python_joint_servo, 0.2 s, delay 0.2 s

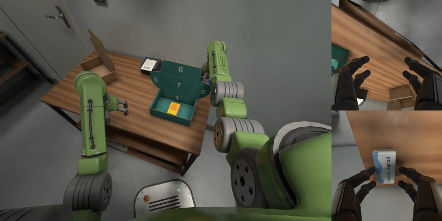R joints 19 52 19 23 24 -94 -47, 716 -435 844, 22 -15 -96, 55 84 0, 51, tips 18 -33 147, 18 34 146, -18 35 147, -18 -34 147. L joints -8 -30 93 60 51 -139 -31, 502 149 931, 25 0 -97, 2 100 1, 78, tips 18 47 146, 18 -47 146, -18 -47 146, -18 47 146. Torso joints 641. Base. Head -12 56. Camera 104 -16 1475, 54 -12 -83, -21 -98 0
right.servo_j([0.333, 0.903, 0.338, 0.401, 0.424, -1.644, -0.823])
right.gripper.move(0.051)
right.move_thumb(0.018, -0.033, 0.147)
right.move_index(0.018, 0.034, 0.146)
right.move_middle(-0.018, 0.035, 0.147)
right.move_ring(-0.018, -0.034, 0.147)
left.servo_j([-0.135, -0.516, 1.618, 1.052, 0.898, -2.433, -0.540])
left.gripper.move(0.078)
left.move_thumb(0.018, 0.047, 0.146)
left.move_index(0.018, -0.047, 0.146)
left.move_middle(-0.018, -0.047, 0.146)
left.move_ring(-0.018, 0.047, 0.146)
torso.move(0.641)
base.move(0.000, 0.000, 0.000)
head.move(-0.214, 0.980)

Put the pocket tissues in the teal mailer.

right.servo_j([0.337, 1.013, 0.193, 0.331, 0.408, -1.564, -0.858])
right.gripper.move(0.027)
right.move_thumb(0.018, -0.024, 0.145)
right.move_index(0.018, 0.021, 0.144)
right.move_middle(-0.018, 0.021, 0.145)
right.move_ring(-0.018, -0.021, 0.145)
left.servo_j([-0.136, -0.506, 1.614, 1.043, 0.897, -2.432, -0.540])
left.gripper.move(0.079)
left.move_thumb(0.018, 0.048, 0.146)
left.move_index(0.018, -0.047, 0.147)
left.move_ring(-0.018, 0.048, 0.146)
